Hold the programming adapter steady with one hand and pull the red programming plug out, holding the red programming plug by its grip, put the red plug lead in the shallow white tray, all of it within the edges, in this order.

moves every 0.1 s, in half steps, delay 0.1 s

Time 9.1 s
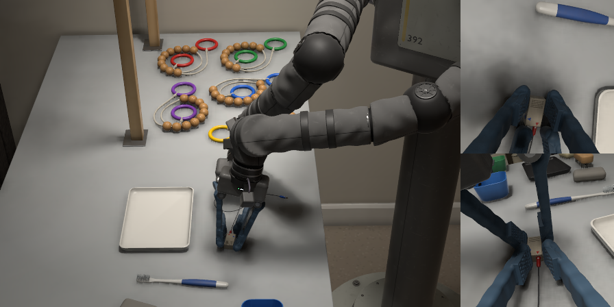C537 R491779553484534407401500516014e538690580 L491782545477596481404481518019e588706558

hold
hold
hold
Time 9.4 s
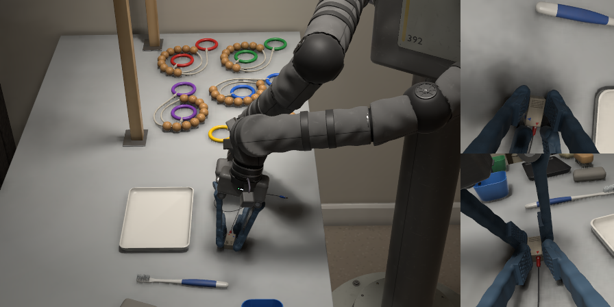C537 R491779553484534407401500516014e538690580 L491782545477596481404481518019e588706558

hold
hold
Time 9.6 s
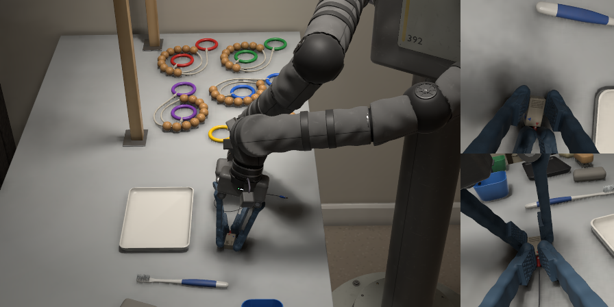C537 R491780553484534407401500516003e538690580 L491782545477596481404481518019e588706558

hold
R502500504
R501500508
R504500514
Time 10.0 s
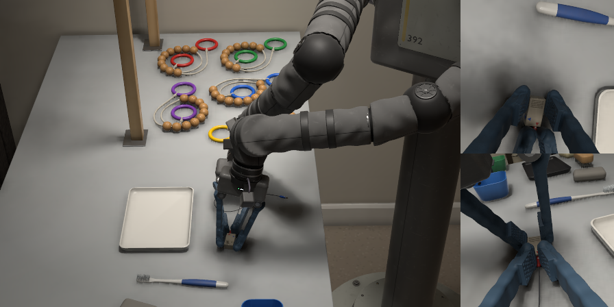C537 R491780553484534407401500517003e538690580 L491782545477596481404481518019e588706558

R504500520
R506498524
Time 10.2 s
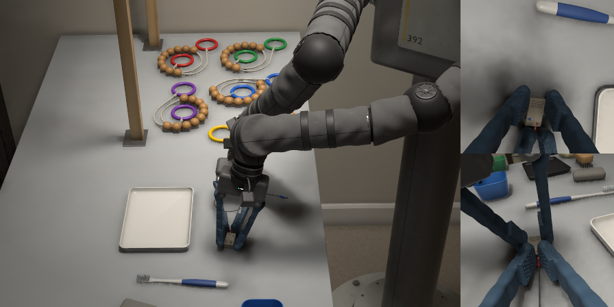C537 R492779554484534407401500516003e538690580 L491782545477596482404481518019e588706558

R505494526
R503494518
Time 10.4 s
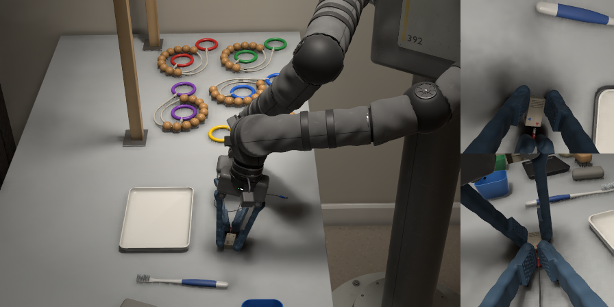C537 R492779556484534407401500517003e538691581 L491782545477596481403481518019e588706558

hold
hold
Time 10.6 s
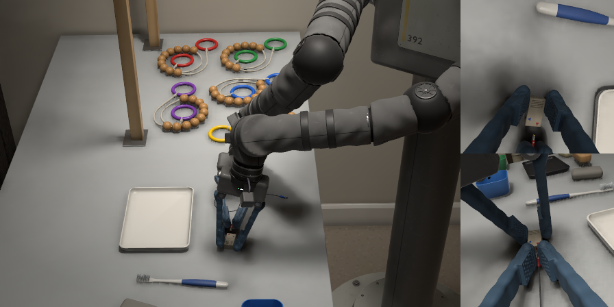C537 R492779558484534407401500517003e538691581 L491782545477596481403481518019e588706558

hold
R498496501501500502500 L500500500500500500511
R498490501502500504500
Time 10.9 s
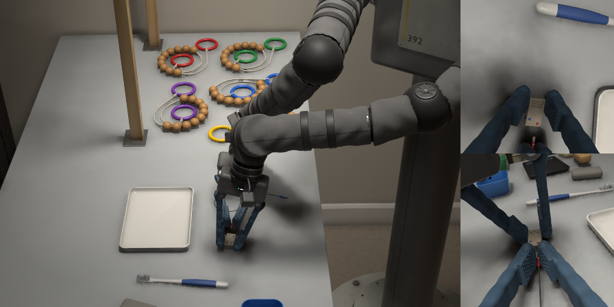C537 R492779558484534407401500517003e538691581 L491782545477596481403481518019e588706558

R494478502502498506500e496474500 L500498500
R493470503504498509500e492462501
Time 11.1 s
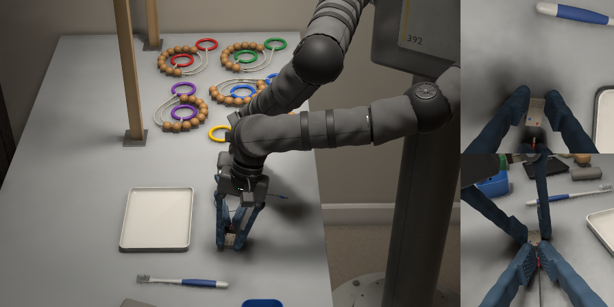C537 R492778558484534407401499517003e538691580 L491782545477596481403481518019e588706558

R490460507505496511500e486450504
R490452507505496513500e493444503 L502496499
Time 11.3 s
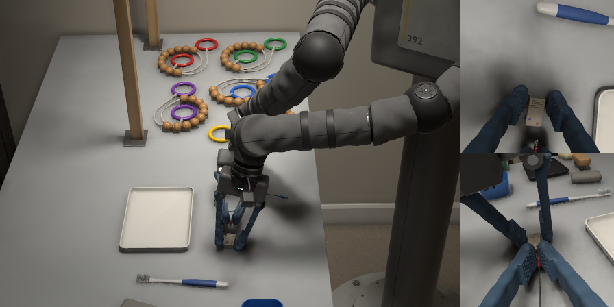C537 R492776558484535408401497516003e538688581 L491781545477596481403481518030e588706558

R484440504507494517500e490430507 L507478497498502501500
R482432503508494518500e498424505 L515456494496508502500
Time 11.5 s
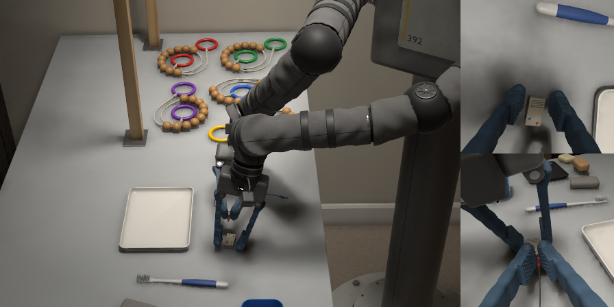C537 R491772559483536408401493515003e537684581 L491781545477596481403481518030e588706558

R477422503509494522500e501414508 L523442492492518506500
R477414501511492526500e502400514 L531442491487528510500
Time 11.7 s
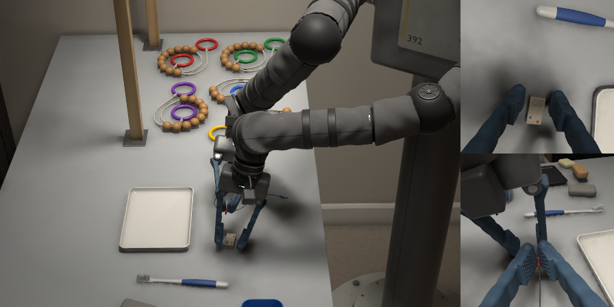C537 R490767559483537409402488513003e536678581 L492779545477595481404480519030e589705555

R472402497513492529500e510392518 L535448490484534513500
R467394494513490531500e510378528 L537456489483540516540
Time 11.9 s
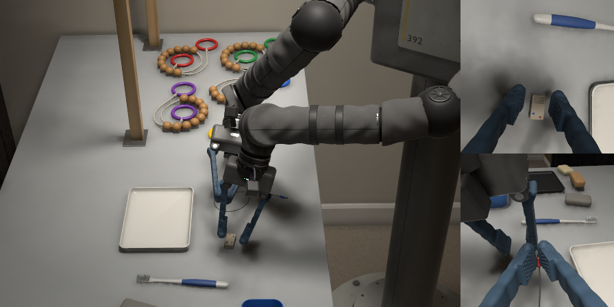C537 R488761559482538409402481511003e537671582 L494774544473594479406479526030e594703548

R463386490515490535500e526378530 L537460489481542517540
R460378487516488537500e530372539 L537466489481544517540
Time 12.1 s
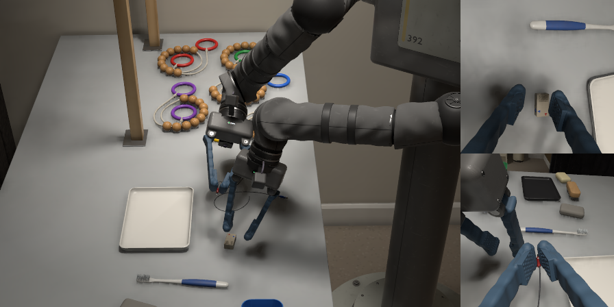C537 R485753559481540410404472508003e538662584 L497770543467592477410477536030e599702541

R457374481517488540500e536370548 L535468490481542517540
R454370478517488540500e542378552 L532470489481542517540
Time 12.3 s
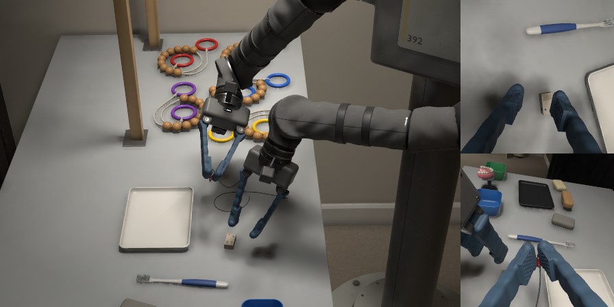C537 R482743558480542411407463504003e540652586 L500767542460589477416475548044e606701534

R450372475517490540500e542388554 L533470490480542515540
R444374472517490540500e541402554 L533470490478544516540
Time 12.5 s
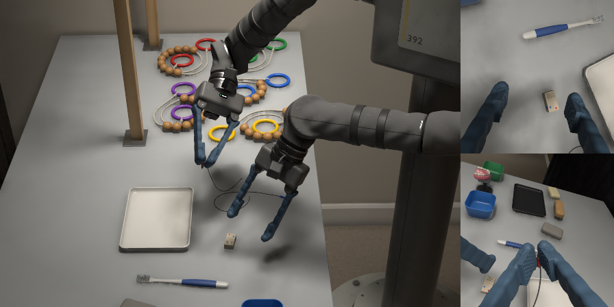C537 R479733556478543413412452498003e542641591 L502764541453585477424474559070e611700529

R438384468516490539500e522414558 L533470490478544516540
R431396466516490537500e513436547 L533470490479544518540
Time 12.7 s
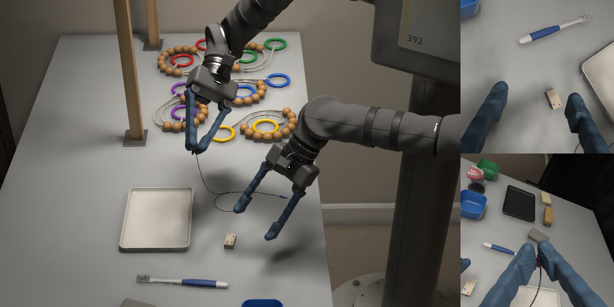C537 R475723554476545414418443494003e546633595 L505762540447582478433475569079e617700525

R422412466513492531500e502464530 L533470490481542517519
R420430467512494528500e492488512 L533470490481542517500
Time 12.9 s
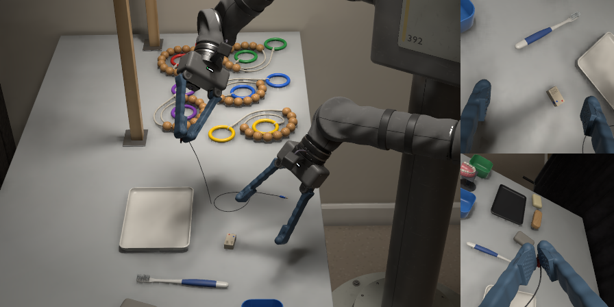C537 R469714551473546415425435488003e547627599 L507760540440578480443476579110e623700521

R419448467508496523500 L535470490481542517500
R421466468506496519500 L533470490481544517500
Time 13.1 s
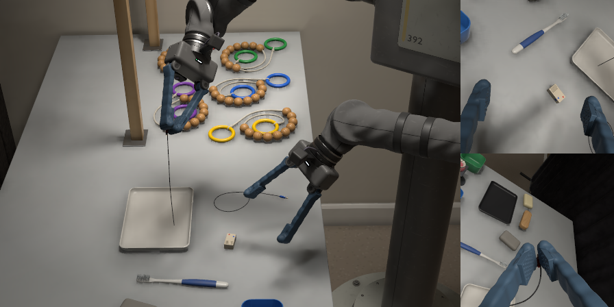C537 R463708549472547416431430484003e547625601 L510757539435574483453479586117e629700518

R425480471504498514500 L535470491481544517500
R431492475504498509500e463532485 L534470492479544518500
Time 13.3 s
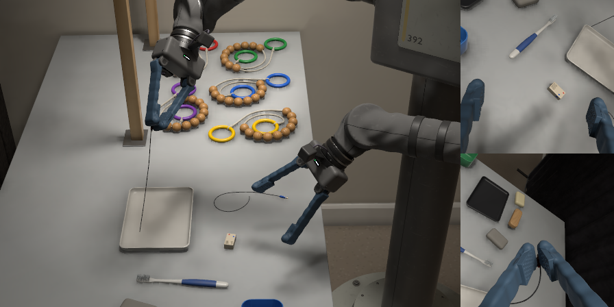C537 R457704546470547417435426482003e544626601 L513755538430570487465482592124e636700515

R441498479e468534486 L534470492479542518500
R449502483502500504500 L534470492481542517500
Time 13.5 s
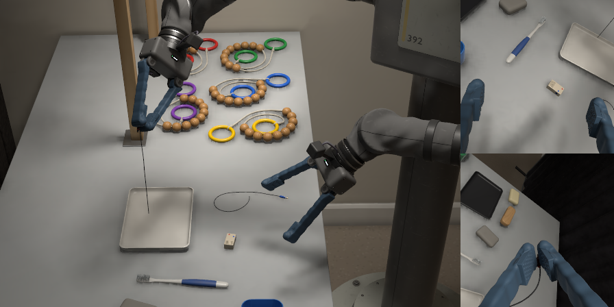C537 R451703544470547417437425480003e541628600 L516752537425566492477486596124e642699513

R460504487 L532474493483540516500
R469504489 L529476492484536513500
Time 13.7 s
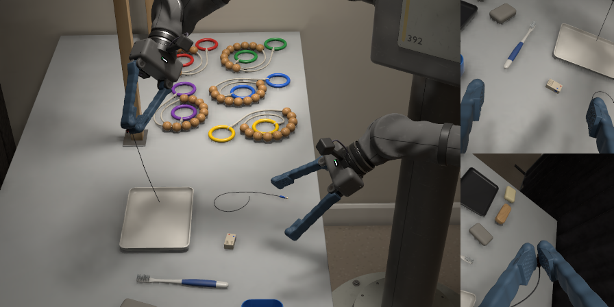C537 R446703542470547417438424480003e538631599 L518750537422562497489491599124e648698512

R480504493 L524482494488528512500e539472490
L517484495491522508500e527472493
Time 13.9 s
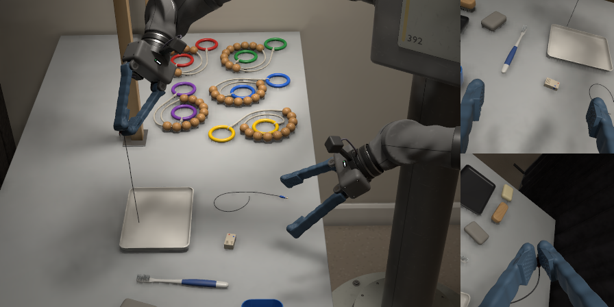C537 R444704541469547417438424479003e536632599 L521748536419559503500495600124e653697511

Le516480496
L506494499
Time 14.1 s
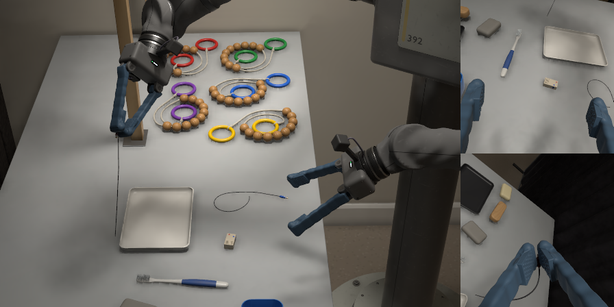C537 R442704541469547417438424480003e535633599 L522747536418557507507499600124e655694510

R500500500501500502500 L503498501498502501500
hold
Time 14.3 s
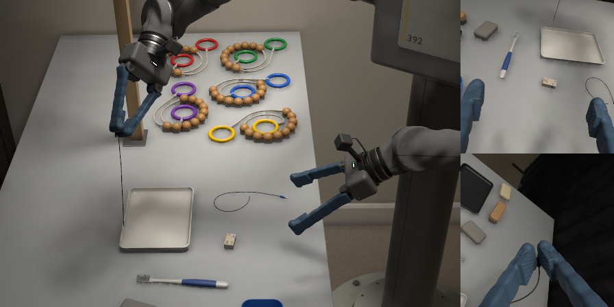C537 R442704541469547417438424480003e535633599 L523746535418556508510500600124e656693510

L500500500
hold
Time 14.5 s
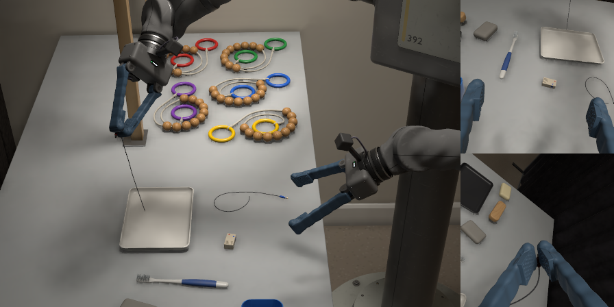C537 R442704541469547418439424480003e536633599 L523746536418556508510500599124e656693510

hold
hold
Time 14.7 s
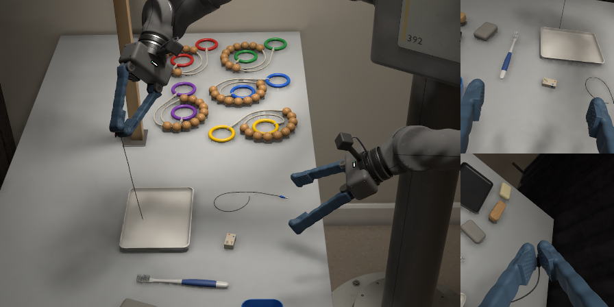C537 R442704541469547418439424480003e536633599 L523746536417556508510500599124e656693510

hold
hold
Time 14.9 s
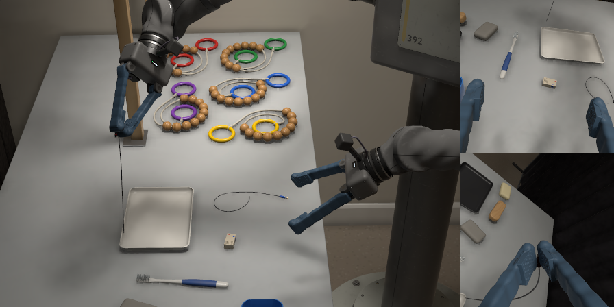C537 R442704541469547418439424480003e536633599 L523746536417556508510500599124e656693510

hold
hold
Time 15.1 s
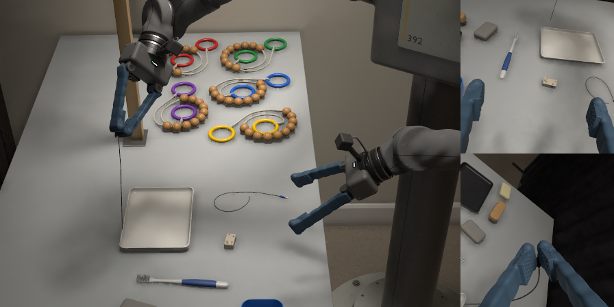C537 R442704541469547418439424480003e536633599 L523746535417556508510500599124e656693510

hold
hold
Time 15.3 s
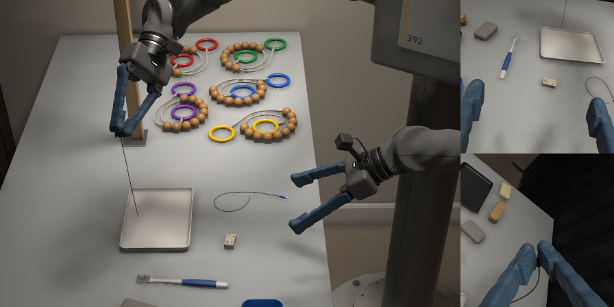C537 R442704541469547418439424480003e536633599 L523746535417556508510500599124e656693510

hold
hold
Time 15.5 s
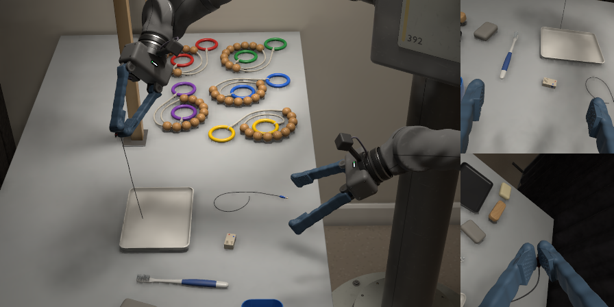C537 R442704541469547418439424480003e536633599 L523746535417556508510500599124e656693510

hold
hold
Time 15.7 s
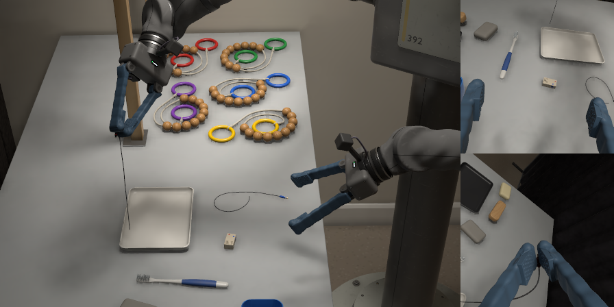C537 R442704541469547418439424480003e536633599 L523746536417556508510500599124e656693510

hold
hold
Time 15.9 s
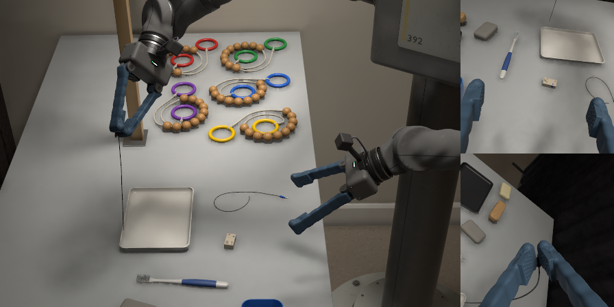C537 R442704541469547418439424480003e536633599 L523746536417556508510500599124e656693510

hold
hold
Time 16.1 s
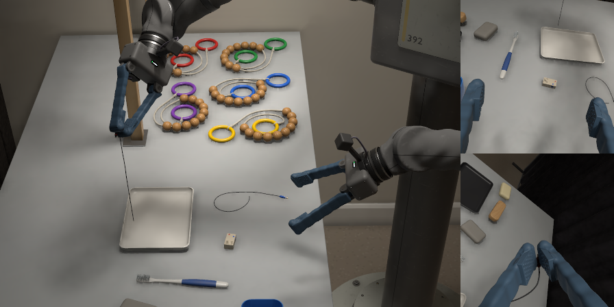C537 R442704541469547418439424480003e536633599 L523746536417556508510500599124e656693510

hold
hold
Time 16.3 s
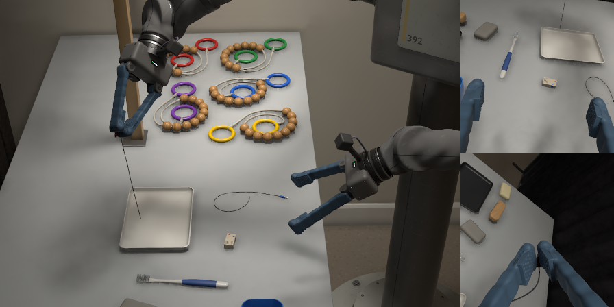C537 R442704541469547418439424480003e536633599 L523746536417556508510500599124e656693510

hold
hold
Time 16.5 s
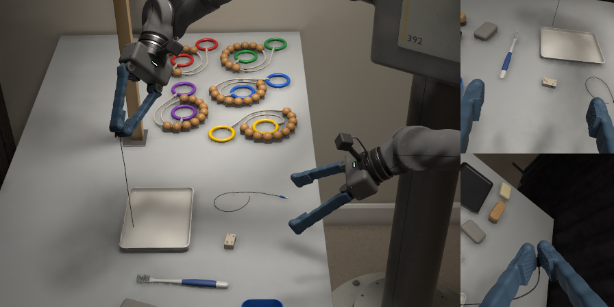C537 R442704541469547418439424480003e536633599 L523746536417556508510500599124e656693510

hold
hold
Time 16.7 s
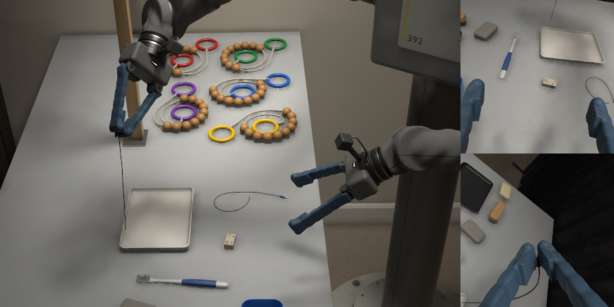C537 R442704541469547418439424480003e536633599 L523746536417556508510500599124e656693510

hold
hold
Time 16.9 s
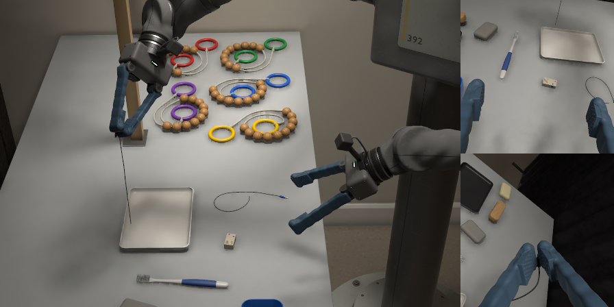C537 R442704541469547418439424480003e536633599 L523746536417556508510500599124e656693510

hold
hold
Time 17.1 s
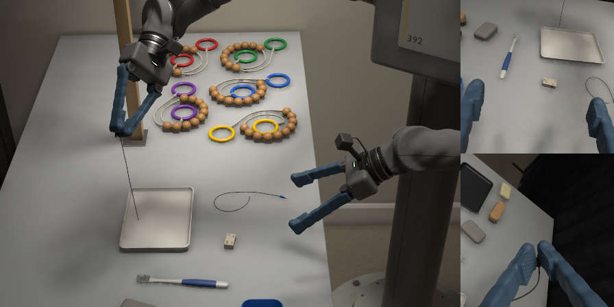C537 R442704541469547418439424480003e536633599 L523746536417556508510500599124e656693510

hold
hold
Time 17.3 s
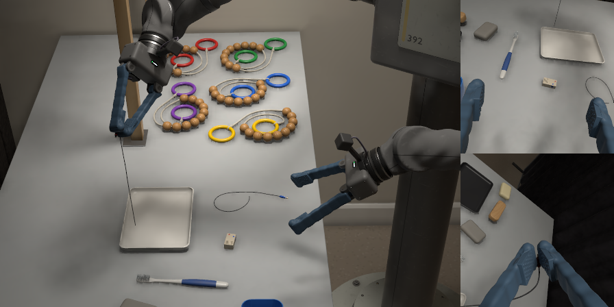C537 R442704541469547418439424480003e536633599 L523746536417556508510500599124e656693510

hold
hold
